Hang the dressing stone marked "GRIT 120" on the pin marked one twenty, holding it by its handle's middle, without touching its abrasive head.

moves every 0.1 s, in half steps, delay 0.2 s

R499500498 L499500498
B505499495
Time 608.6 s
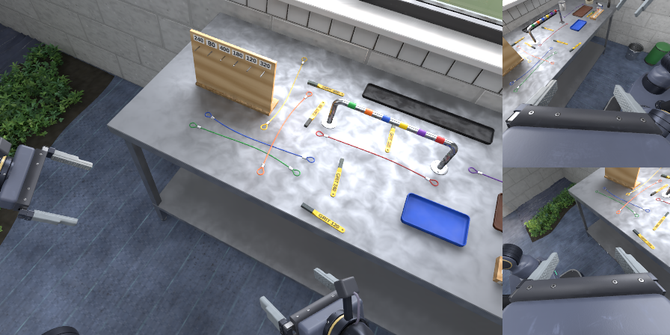C557 R525670293456563564588514546110e514637187 L423660336581558502497509400110e364643260

B518497482
B533495466
B545493455
B550491450
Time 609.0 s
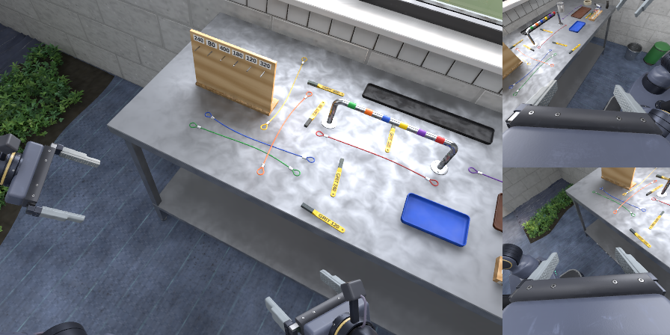C557 R532669293460563566590513542110e517637188 L433660342581558499492509401110e371643269

B545492454
B535494463
B521496478
hold
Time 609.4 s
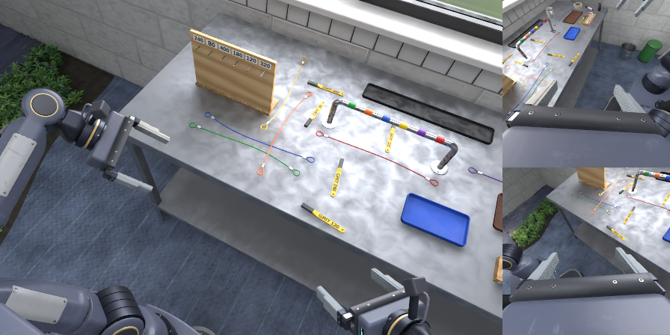C557 R555670295469564571595514529110e525637192 L464660356580559487478508403110e391643291

hold
hold
hold
hold
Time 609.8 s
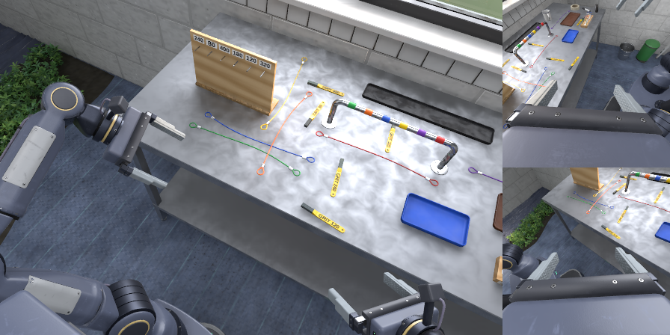C557 R557669294470563571595514528110e526637191 L466660356580558486477509403110e393643293

hold
R499498498 L499498498
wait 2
L525518499501500502500
L552536501502502506493
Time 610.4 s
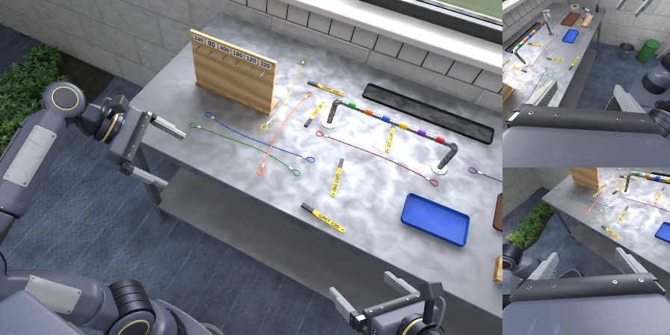C557 R557670295470564571595514528110e526637192 L466660357580558486477509403110e393643293

L574552501502504512500
L579560504504506516485
L585566503504508520500
L584564501504508520490
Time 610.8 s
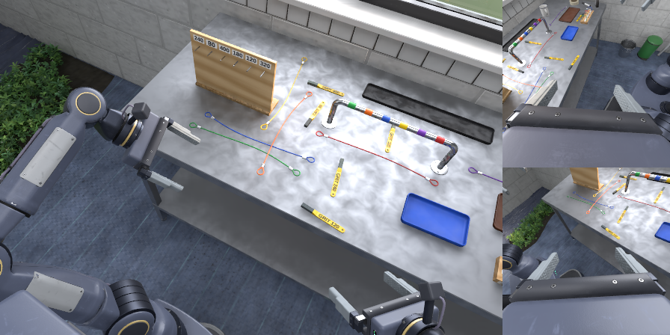C557 R557670295470564571595514528110e526637192 L476667357577562486475509403109e396641296

L587566503506508521500
L587566503506508521490
L585562503505508519500
L587564503505510519489
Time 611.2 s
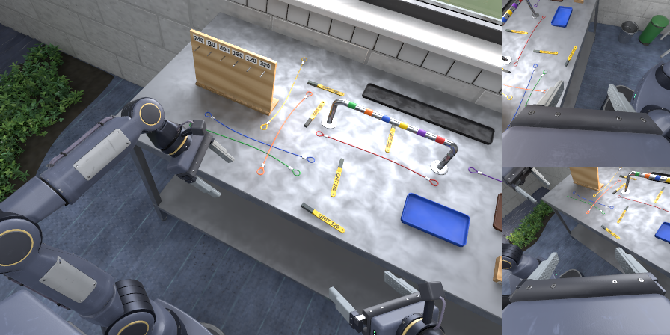C557 R557670295470564571595514528110e526637192 L497683358564575483467507406079e412636309

L585560503505510519500
L588560504505510519491
L589560504505510519500
L589560504505510517492
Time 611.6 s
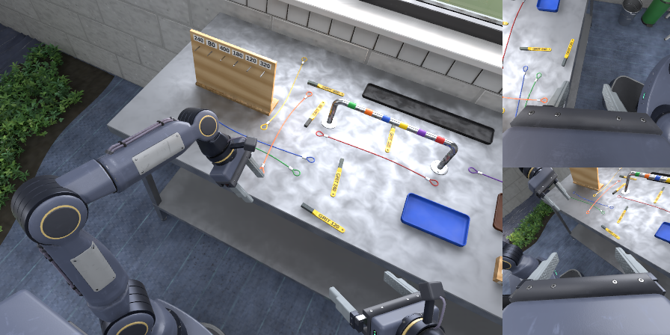C557 R557670295470564571595514528110e526637192 L513695359552583482460505408064e426635317

L588558504504510516500
L589556504503510514495
L591554503504512511500
L591552503505512509500
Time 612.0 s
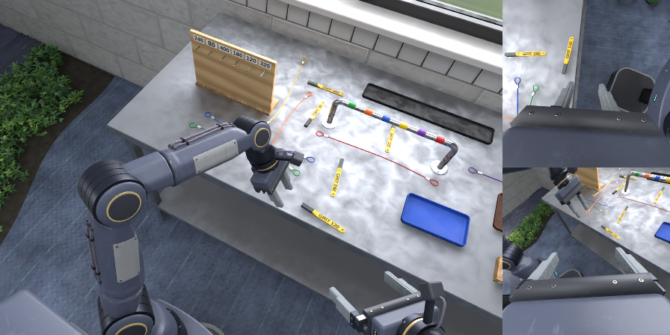C557 R557670295470564571595514528110e526637192 L535710361537591480452501412043e454641328

L588550504505510507500
L586548505504510505500
L574544503503508501500
L560542500502504499497
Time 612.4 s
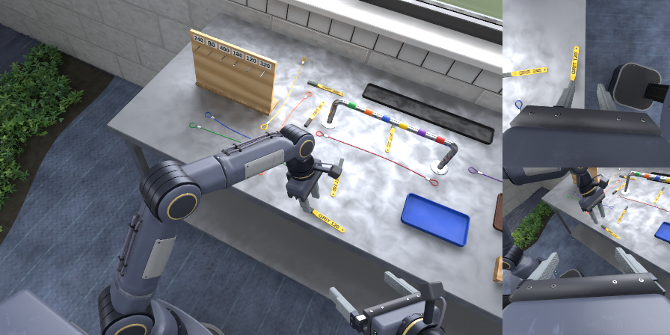C557 R557670295470564571595514528110e526637192 L555722362529594480444499417042e476652332

L539536500502502499500
L523532499
L510524498
L501514497
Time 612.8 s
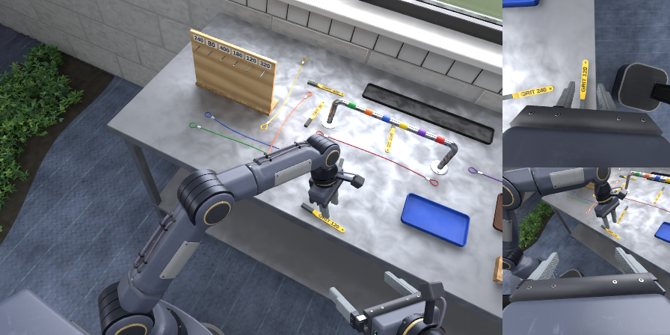C557 R557670295470564571595514528110e526637192 L567731362527594480441500419042e485661334

L499506498
hold
L498502501
hold
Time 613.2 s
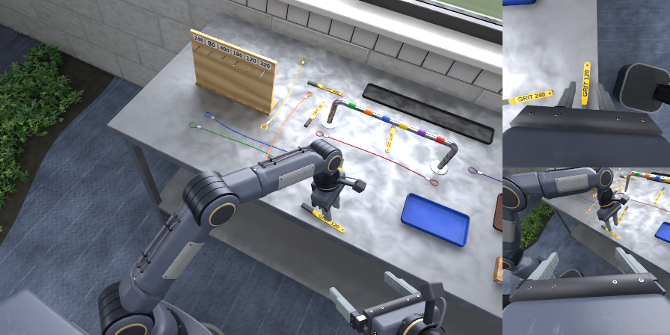C557 R557670294470563571595514528110e526637192 L568734362527594480441500419039e486661334

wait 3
L497498499
L495496498
hold
hold
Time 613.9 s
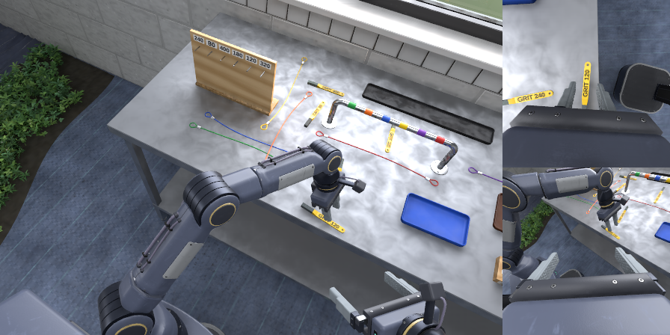C557 R557670295470563571595514528110e526637192 L568734362527594480441500419039e486661334

hold
L501512497
L501528497
L502536495
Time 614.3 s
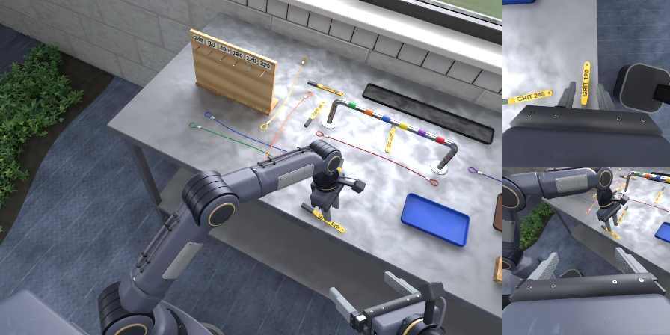C557 R557670295470563571595514528110e526637192 L568734362528594480441500419039e486661334

L502538495
L502534495499500498500
L501528497499500498486
L501524497
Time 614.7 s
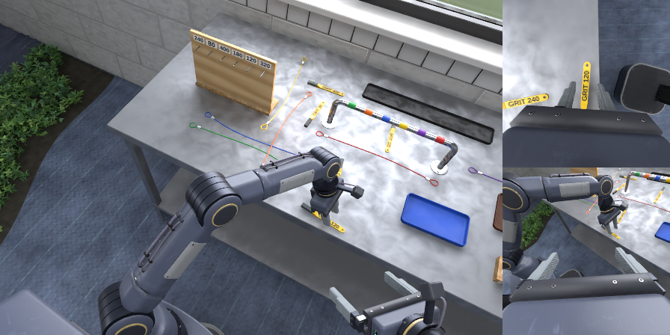C557 R557670295470563571595514528110e526637192 L569742361527594480441500419039e488664335

L501518497
L499508498
hold
L497498499
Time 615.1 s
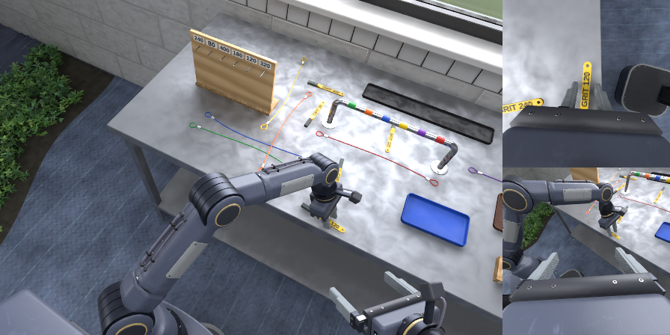C557 R557670295470563571595514528110e526637192 L569747360528594480441500419025e489665336

L497498499500500500475
hold
hold
hold
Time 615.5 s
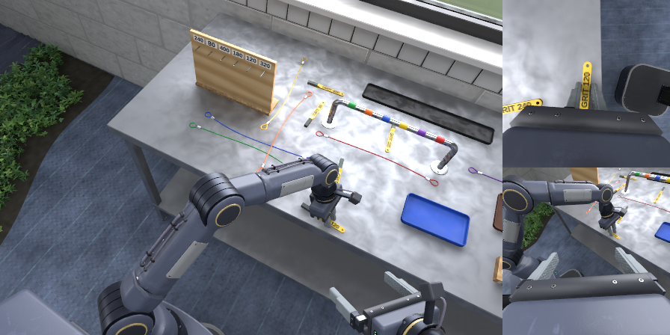C557 R557670295470563571595514528110e526637192 L569747360528594480441500419015e489665336

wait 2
L492484512502498499500
L485468523504494499500
L476464537509486495500
L471468548513480490500
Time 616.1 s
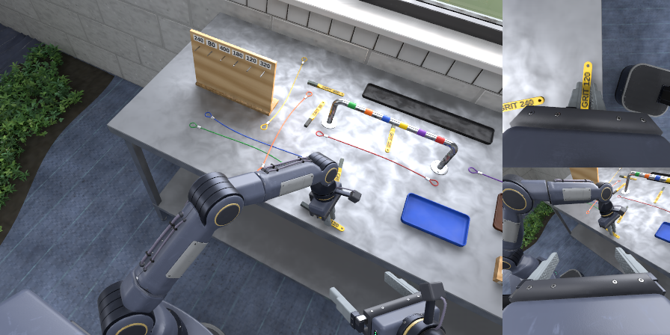C557 R557670295470563571595514528110e526637192 L568745362528594481442501418015e488665336

L468472560516474487500
L462472568516472485500
L459474572515472483500
L457474572516470481500
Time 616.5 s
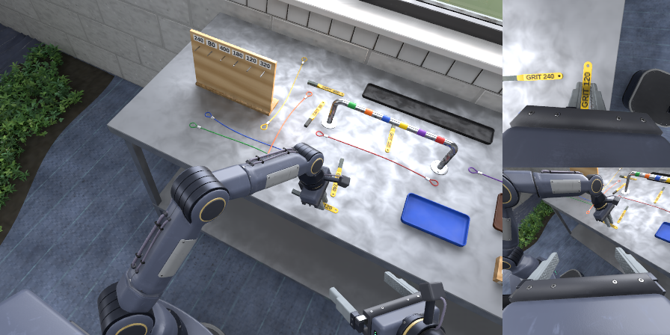C557 R557670294470563571595514528110e526637192 L561738375539592498459515410015e478656334

L457476572516470481500
L457478571514472482500
L457480571514472480500
L456478569515472477500
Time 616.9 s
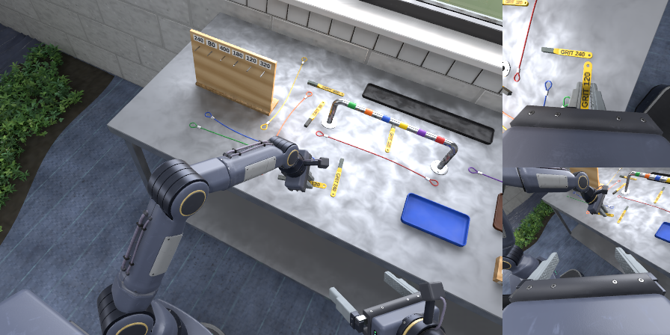C557 R557670295470563571595514528110e526637192 L554734389549586515480528406015e471651334

L455478567515474477500
L453478568513474478500
L453480568512474476500
L456480564511474474500
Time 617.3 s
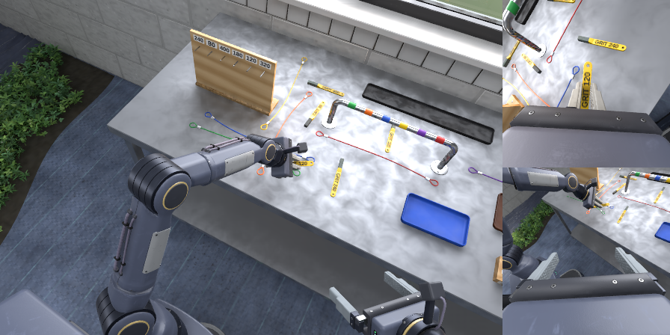C557 R557670295470563571595514528110e526637192 L544729404557575534504539408015e463648335

L454480565513476472500
L455480561513478472500
L451480562513478472500
L454478559511478472500
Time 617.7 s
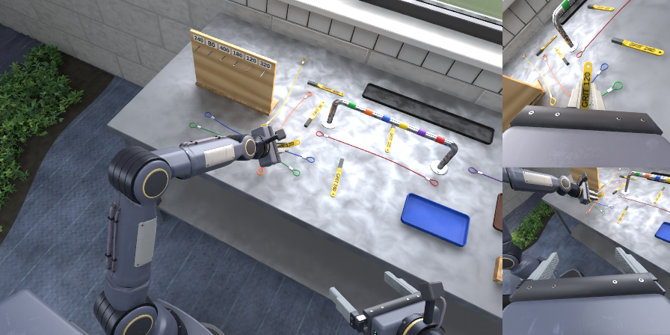C557 R557670295470563571595514528110e526637192 L534725420563557553532543416015e448650343

L454478559510478470500
L455478556512480470500
L455478554514482469500
L455478554513484467500e433564543
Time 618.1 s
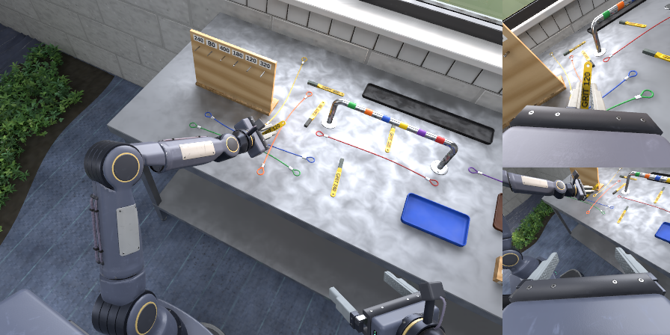C557 R557670295470563571595514528110e526637192 L524721432563539567553541426015e432658353

L456478553512484465500
L459480548513486467500
L459480548512486465500
L461480548512488465500
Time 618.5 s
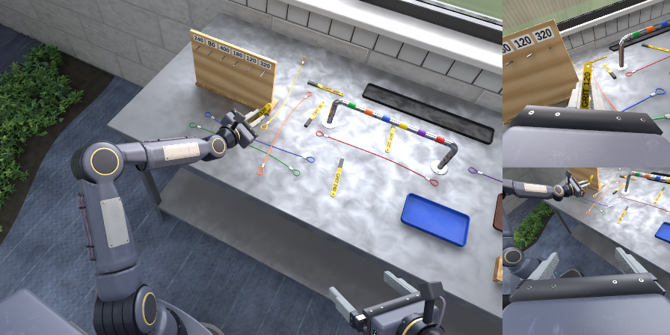C557 R557670295470563571595514528110e526637192 L515717443562520576569533436015e422668360

L460482546512488465500
L464482544513488467500
L470482539513490467500
L471484537513492467500
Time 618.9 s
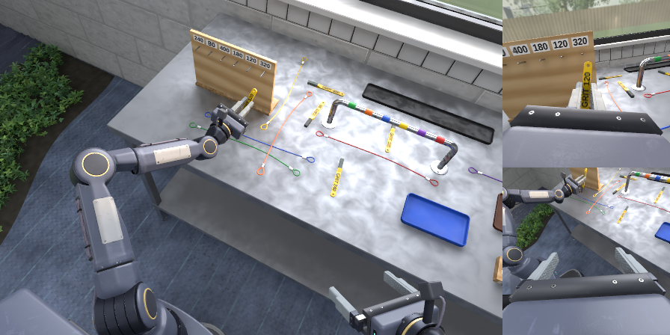C557 R557670295470564571595514528110e526637192 L507713453556498583581519445015e412685366

L478488532513494472500
L487490527512496476500
L495492521508498482500
L501496519506498487500
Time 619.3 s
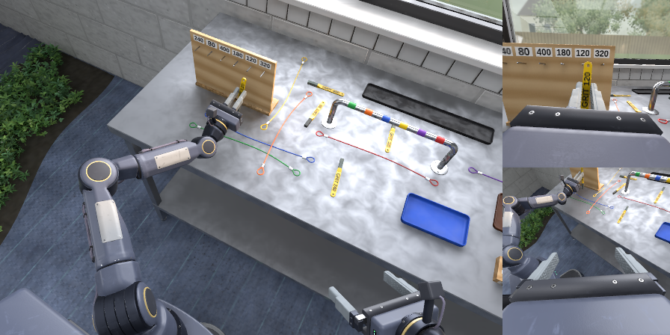C557 R557670295470564571595514528110e526637192 L501711462549479585587505451015e409702370

L505496513
L505500509
L502498506
L503498501
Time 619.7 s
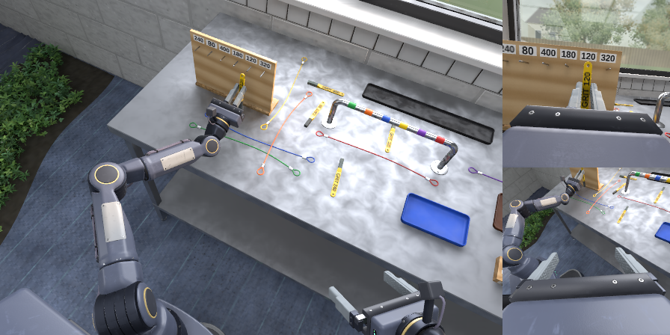C557 R557670295470564571595514528110e526637192 L502710466546472584588500452015e412710372

L502498499
hold
hold
hold
hold
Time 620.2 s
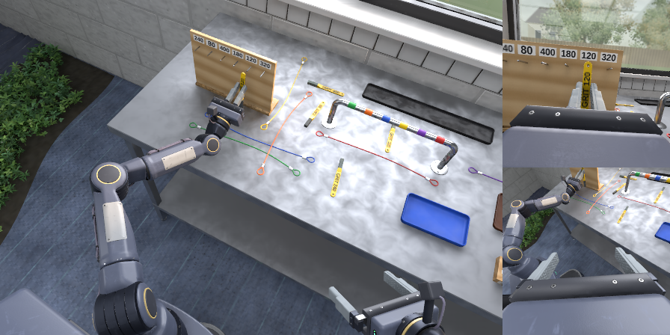C557 R557670295470564571595514528110e526637192 L502710467546472584588500452015e413711372

hold
L500496496
L502496495
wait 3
L504496505
L508496510498500501500
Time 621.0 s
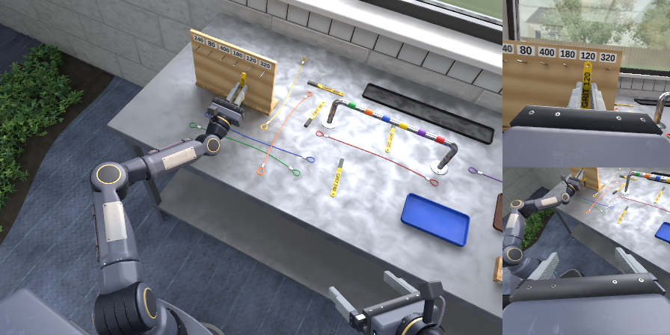C557 R557670295470564571595514528110e526637192 L502710466546472584588500452015e413710372

L509498512
L505500509
L505500509
L505498507
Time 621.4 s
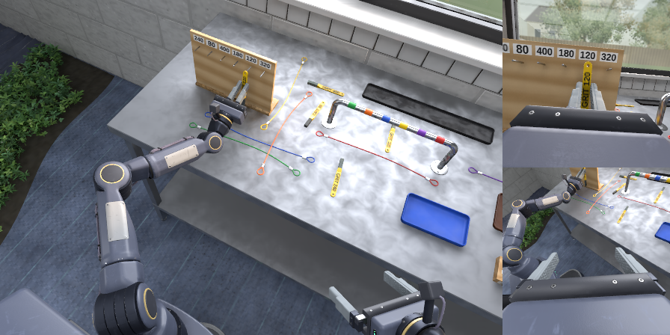C557 R557670295470564571595514528110e526637192 L504710469546473585588500452015e416711373

L505496507
L505498509
L506498510502502499500
L507500512503502497500
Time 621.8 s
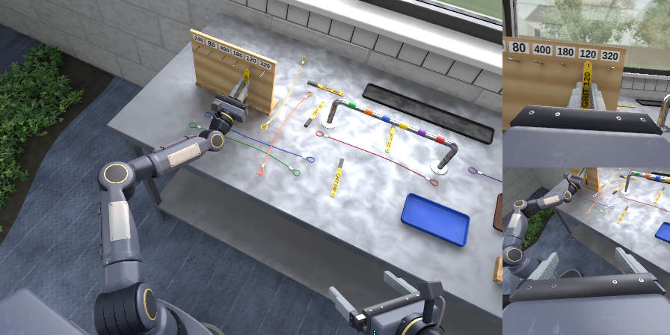C557 R557670295470564571595514528110e526637192 L505710471546473585588500452015e417712373

L507500512505500496500
L507500512507498497500
L505500509506500498500
L506498504503500497500
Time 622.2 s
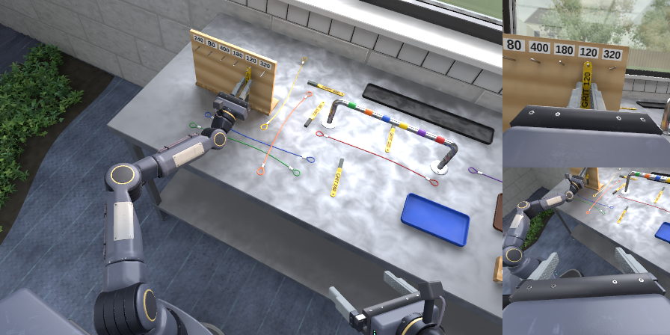C557 R557670295470564571595514528110e526637192 L507711474546470583587500451015e421715374

L503498501502500499500
hold
hold
hold
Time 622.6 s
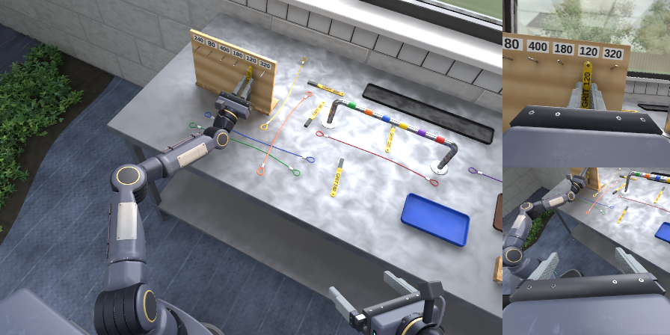C557 R557670295470564571595514528110e526637192 L508711476546468583587500452015e424717375

L499498498500500500525
hold
hold
hold
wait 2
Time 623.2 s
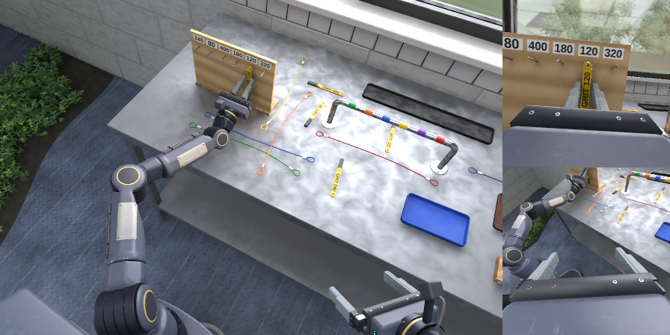C557 R557670295470564571595514528110e526637192 L508711476546468583587500452036e424717375

L496496489
L489496477
L479494463498500501505
L472490451494500502500
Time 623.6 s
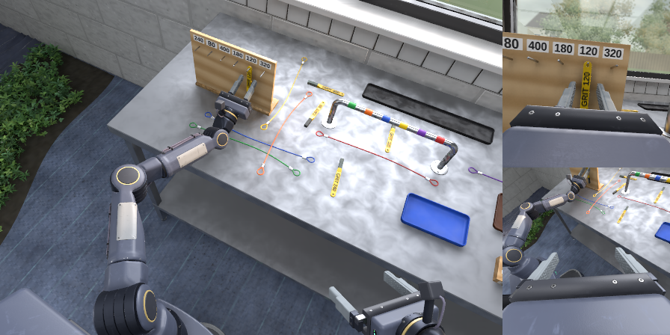C557 R557670295470564571595514528110e526637192 L507711474546468583587500452040e421716374

L467484444490500506535
L466480440481500512500e440414474
L469478441477500513540e451394468
L473476446477500513540
